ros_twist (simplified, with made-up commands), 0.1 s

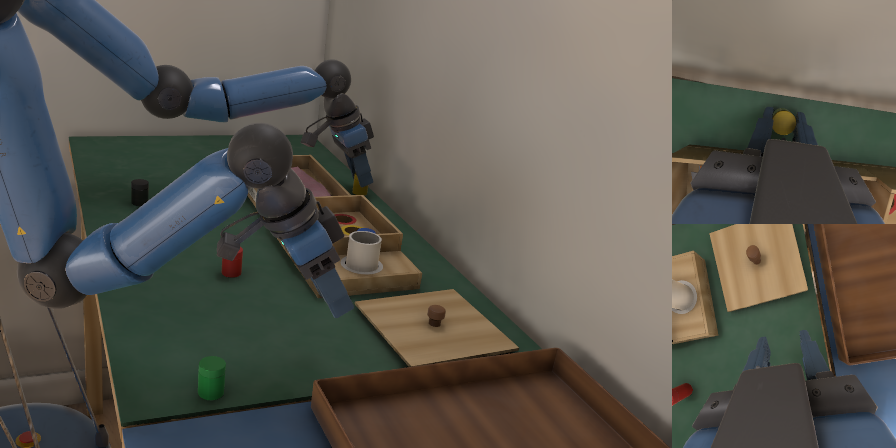R 490 -374 89, 50 1 -86, 1 -100 -1, 45. L 762 201 32, 40 0 -92, 0 -100 0, 31. Base. Camera 156 -1178 563, 35 85 -39, 94 -33 11

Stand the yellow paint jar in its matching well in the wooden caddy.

right_twist: {linear: {x: 0.000, y: 0.000, z: 0.000}, angular: {x: 0.00, y: 0.00, z: 0.00}}
right_gripper: {position: 0.045}
left_twist: {linear: {x: 0.000, y: 0.001, z: 0.058}, angular: {x: 0.00, y: 0.00, z: -0.09}}
left_gripper: {position: 0.027}
cmd_vel: {linear: {x: 0.000, y: 0.000}, angular: {z: 0.00}}
